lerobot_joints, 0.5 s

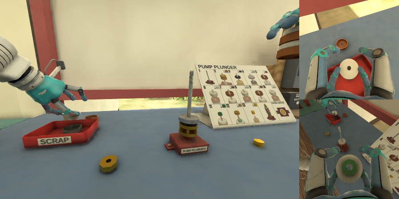R joints 80 96 -54 116 -45 55 -79, 434 -239 266, 27 72 -64, 52 -67 -53, 67, tips 0 -37 123, 37 0 123, 0 43 123, -43 0 123. L joints 76 94 -81 135 -142 48 33, 492 332 97, 76 -10 -64, 36 -76 54, 66, tips 0 38 123, 38 0 123, 0 -41 123, -41 0 123. Torso joints 332. Base. Head 8 10. Camera 170 13 179, 98 14 -17, 14 -99 0
{"right_j1.pos": 79.6, "right_j2.pos": 95.8, "right_j3.pos": -53.8, "right_j4.pos": 116.4, "right_j5.pos": -44.7, "right_j6.pos": 54.8, "right_j7.pos": -78.5, "right_grip.pos": 53, "right_thumb_x.pos": 0.0, "right_thumb_y.pos": -37.0, "right_thumb_z.pos": 123.1, "right_index_x.pos": 36.7, "right_index_y.pos": 0.0, "right_index_z.pos": 123.2, "right_middle_x.pos": 0.0, "right_middle_y.pos": 43.0, "right_middle_z.pos": 123.5, "right_ring_x.pos": -42.5, "right_ring_y.pos": 0.0, "right_ring_z.pos": 123.5, "left_j1.pos": 76.0, "left_j2.pos": 94.5, "left_j3.pos": -81.1, "left_j4.pos": 135.1, "left_j5.pos": -142.0, "left_j6.pos": 48.0, "left_j7.pos": 33.1, "left_grip.pos": 52, "left_thumb_x.pos": 0.0, "left_thumb_y.pos": 38.4, "left_thumb_z.pos": 122.7, "left_index_x.pos": 38.2, "left_index_y.pos": 0.0, "left_index_z.pos": 122.7, "left_middle_x.pos": 0.0, "left_middle_y.pos": -40.9, "left_middle_z.pos": 123.4, "left_ring_x.pos": -40.9, "left_ring_y.pos": 0.0, "left_ring_z.pos": 123.4, "t1.pos": 331.7, "forward.pos": 0.0, "left.pos": 0.0, "turn_left.pos": 0.0, "pan.pos": 8.0, "tilt.pos": 9.6}

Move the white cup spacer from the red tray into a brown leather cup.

{"right_j1.pos": 79.6, "right_j2.pos": 95.8, "right_j3.pos": -53.8, "right_j4.pos": 116.4, "right_j5.pos": -44.7, "right_j6.pos": 54.9, "right_j7.pos": -78.5, "right_grip.pos": 41, "right_thumb_x.pos": 0.0, "right_thumb_y.pos": -36.9, "right_thumb_z.pos": 123.1, "right_index_x.pos": 36.6, "right_index_y.pos": 0.0, "right_index_z.pos": 123.3, "right_middle_x.pos": 0.0, "right_middle_y.pos": 2.1, "right_middle_z.pos": 107.5, "right_ring_x.pos": -2.1, "right_ring_y.pos": 0.0, "right_ring_z.pos": 108.0, "left_j1.pos": 77.3, "left_j2.pos": 90.3, "left_j3.pos": -80.8, "left_j4.pos": 122.0, "left_j5.pos": -134.0, "left_j6.pos": 42.2, "left_j7.pos": 22.2, "left_grip.pos": 40, "left_thumb_x.pos": 0.0, "left_thumb_y.pos": 38.5, "left_thumb_z.pos": 122.6, "left_index_x.pos": 38.5, "left_index_y.pos": 0.0, "left_index_z.pos": 122.7, "left_middle_x.pos": 0.0, "left_middle_y.pos": -32.8, "left_middle_z.pos": 122.4, "left_ring_x.pos": -32.8, "left_ring_y.pos": 0.0, "left_ring_z.pos": 122.3, "t1.pos": 331.7, "forward.pos": 0.0, "left.pos": 0.0, "turn_left.pos": 0.0, "pan.pos": 8.0, "tilt.pos": 9.6}
